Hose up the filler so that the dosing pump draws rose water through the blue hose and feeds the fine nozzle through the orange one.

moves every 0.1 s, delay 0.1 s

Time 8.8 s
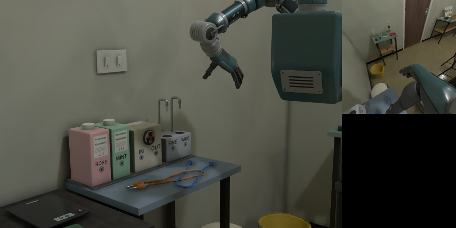C509 R545535638484581556598517503096t515488623i521606624m504606625r487607622l472604602e590457639

R501499497
R501499498
hold
hold
R500501498
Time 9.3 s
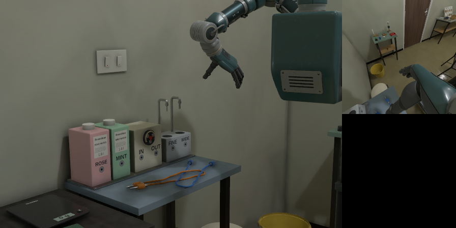C509 R545535638484581556598517503096t515488623i521606624m504606625r487607622l472604602e590457639

R500505498e500506501
R500511498e501513501
R500517499e501519501
R501522499e500522501
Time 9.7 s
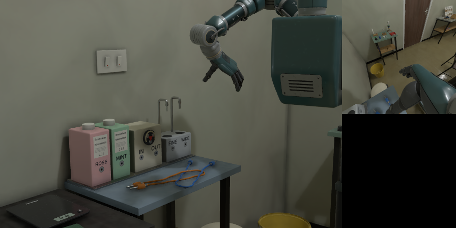C509 R545539638484581556598517503096t515488623i521606624m504606625r487607622l472604602e590459639

R501525499e499523501
R500524498e499523501
R500521498e500522501
R500520498e500521501
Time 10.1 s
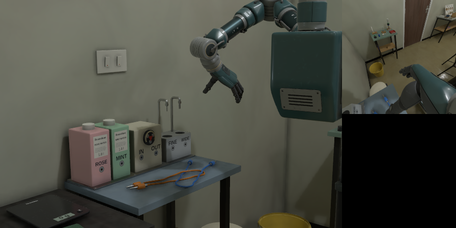C509 R545550638484581557598517503096t515488623i521606624m504606625r487607622l472604602e589469639

R500518498e501520501
R500519498e501520500
R500520499e501521500
R500520499e501522501
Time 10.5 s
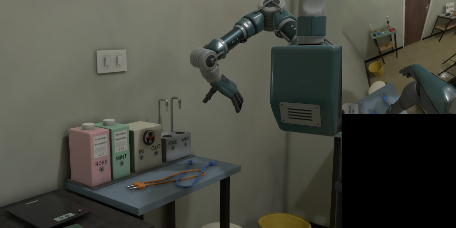C509 R545557638484581557598517503096t515488623i521606624m504606625r487607622l472604602e589478639

R500519498e501521501
R500520498e500521501
R500519498e501520501
R500519499e501520501
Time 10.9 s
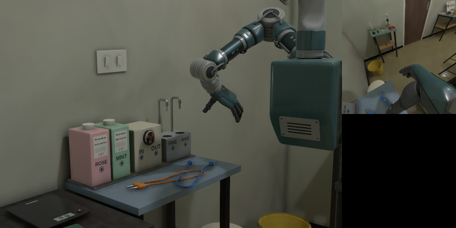C509 R545568638484581556598517503096t515488623i521606624m504606625r487607622l472604602e589487639

R501518499e501520500
R501517499e502520500
R500514498e503519500
R500509498e502513500
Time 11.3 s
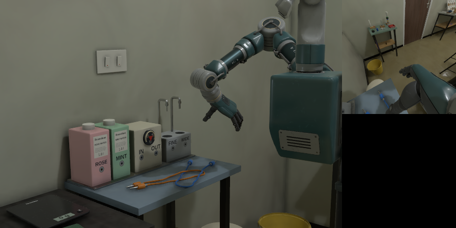C509 R545575638484581557598517503096t515488623i521606624m504606625r487607622l472604602e590495639

hold
hold
hold
hold
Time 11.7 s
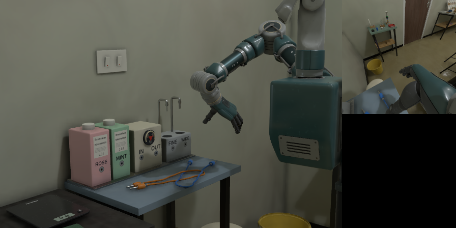C509 R545577638484581557598517503096t515488623i521606624m504606625r487607622l472604602e590498639

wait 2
Ri499500500m500490500r500497501
Ri497500500m500466493r500476499l501488505
Ri495500500m501445471r501442481l504457504
Ri495500500m502450457r502439455l507437481
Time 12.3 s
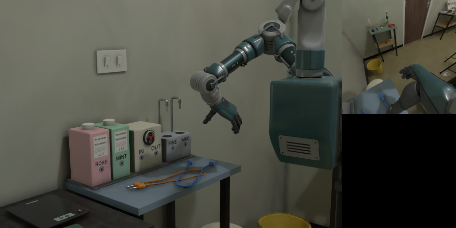C509 R545577638484581557598517503092t515488623i519606624m504584623r487592622l472598605e590498639

Rm502471461r503460449l506449455
Rm501491478l503477457
hold
Rm500500494l500500494
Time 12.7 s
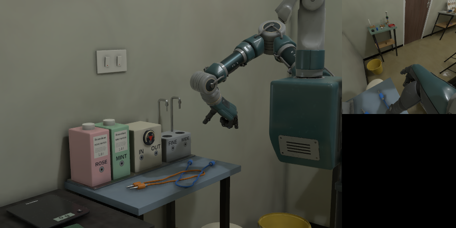C509 R545577638484581556598517503072t515488623i515605624m506544579r490540571l479539565e590498639

Rr500501496l500500496
hold
R499502500501501500500t500505502i500489502
R498505502501504499500t500511502i500483502
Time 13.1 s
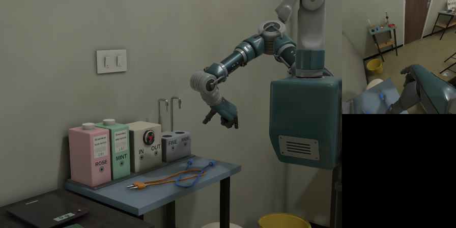C509 R545577638484581557598517503072t515488623i515605624m506544574r490540567l478539561e590498639

R495511506501508497500t500511501i500484501
R493516510501513496500t500512500i500489500
R491522513501516496500t500510500i500489500
R490527515501517495500t500511500i500488500
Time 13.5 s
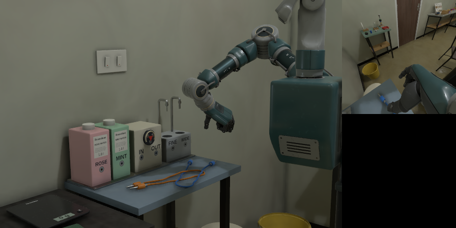C509 R543582641494581559599513492051t515500625i515587625m506544574r490540566l478539560e584502639

R488532516500517495500t500512500i500489500
R486539517500517495500t500510500i500495500
R486542517500514496500t500510500i500495500
R487542515500509497500t500509500i500496500
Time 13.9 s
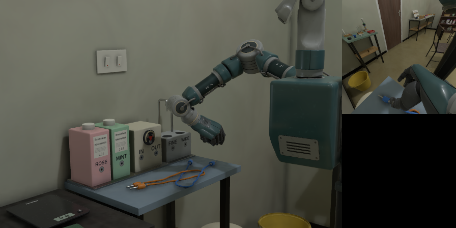C509 R538598649519580557593504463030t515514625i515575626m506544574r490540566l478539560e573515639

R491535511500506499500t500509498i501486497m500500499r500500499l501500499
R494526506500503500500t500500499i500498500m500500501r500499500l501500500
R496514502500501500500t500502500i500497500m500500501r500499500
R498505500t500499501i499506501m500500501r500500501
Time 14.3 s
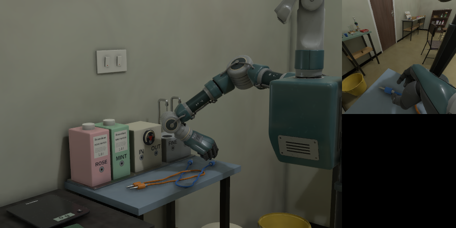C509 R535612654525580555590502455017t515523624i516566624m506544574r490540566l479539559e565529638

hold
hold
R503504502500498500500t500503500i500498500
R506510506500496500500t500505499i500496499m500500499r500500499l500500499
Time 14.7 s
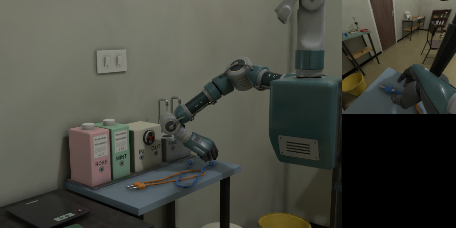C509 R534613654525580555589502455021t515522624i515571625m506544575r490540566l479539560e564530638

R508515509t501515497i502486497m500500497r500500497l500500498
R507516510501497500500t500502500i500499500m500500499r499500500l500500499e505516506
R505514509t501511498i501491498m500500499r500500499l500500499
R503511506t499494502i498506502m500500502r500500501l500500501
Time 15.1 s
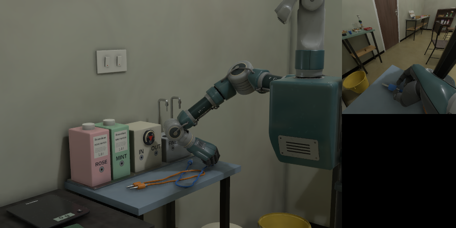C509 R537620659523580556592502460008t516531623i516564624m506544573r490540565l479539559e566534640

R502505502i499504501r500500501
Rt499492501i499506501
R501501499t499494500i499506501
Rt499502500i499501501
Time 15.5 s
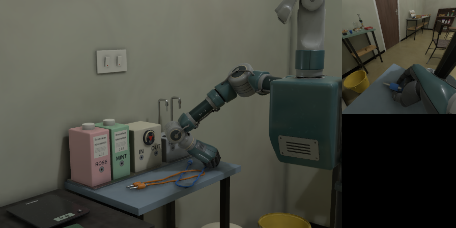C509 R537622660523579557592502460013t516527624i516566625m506544574r490540566l479539559e566536640

Rt499505500i499499501
Ri500498501
Rt500505500i500496500
Rt500504500i500495500
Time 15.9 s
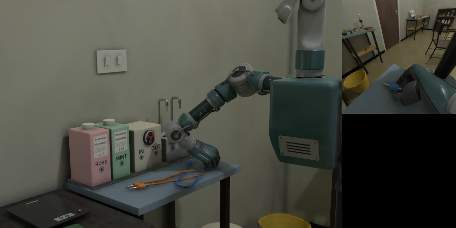C509 R537622660523579556592502460009t515530624i516565626m506544574r490540566l479539559e566536640

Rt500504500i500495500
Rt500504500i500494500
Rt501506498i501493498
Rt502518493i503481492m500500497r500500498l500500498
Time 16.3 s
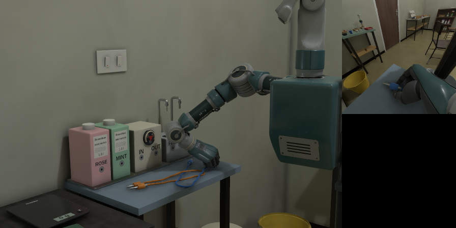C509 R538621660523579556592502460006t515532625i516563626m506544574r490540566l479539559e566536640

Rt503529487i505471486r500500497l501500497
Rt503531486i505470485m500500497
R500501499m500500497r500500497l501501497
Rm500500497r500500497
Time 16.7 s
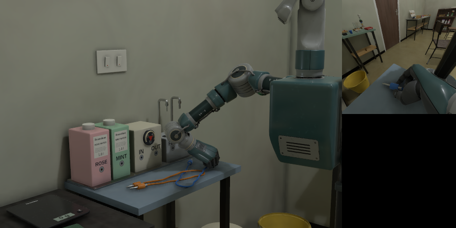C509 R537622660523579556592502460003t516534624i516560625m506544571r490540563l479539557e566536640

Rm500500497l500500498
Rm500500497r500500497l500500498
R500499499
R499492497500497501500i505470485m500500497r500501497l500501498
R498483494500494501500t503527489i504473488m500500497l500501498
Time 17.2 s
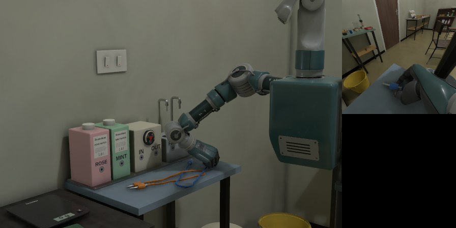C509 R537621660522579556592502461003t515535624i517561625m506544567r490540559l479540554e566536640

R497470491501490502500t503519493i503480492r500501498l500501498
R497460489501487502500t502513496i502486495m500500497r500501498l500501498
R496455488501486503500t502515495i502484494m500501498
R495454488500485503500t502514496i501486495r500501499
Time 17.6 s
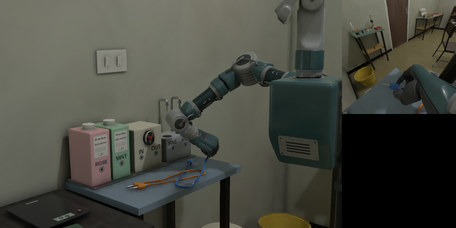C509 R536610657512579560596505474003t515534624i517561625m506544564r490541557l478541551e570526641

R495453488500484502500r499502499
R495454488501485502500
R492455486500485503500
R489457483500484503500e512471492
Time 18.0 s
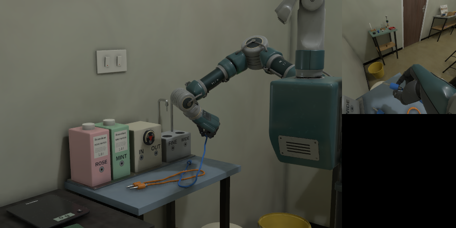C509 R532588652492579561599510500004t515533624i515561625m507545563r490543556l478542551e577512640

R485463477500485503500
R480470472500486502500
R474479468500487502500
R471486465500488502500
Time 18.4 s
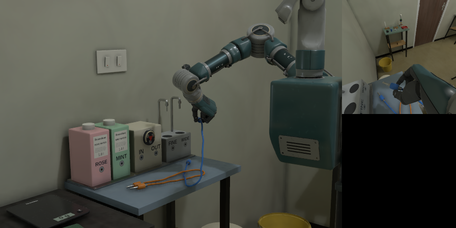C509 R524573642475579557596514522004t515533624i515561625m507545563r490543556l478542551e579501636

R470491463499490502500
R471493463499490502500
R471493464499490502500e478496479
R470492464499490502500
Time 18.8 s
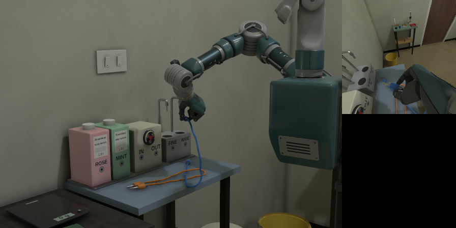C509 R510569626465578551591517537004t515533624i515561625m507545563r490543556l478542551e570499628

R470492464499490502500
R470493464499490502500
R470492464499490502500
R470492464499489502500
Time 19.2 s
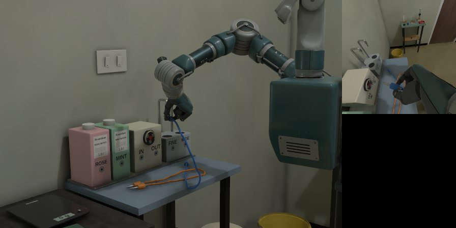C509 R497566611456578544584520550004t515533624i515561625m507545563r490543556l478542551e561498619

R470492464499489502500
R470494464499490502500e480508479
R469500466499490502500e477523487
R467508471499490501500e474536492
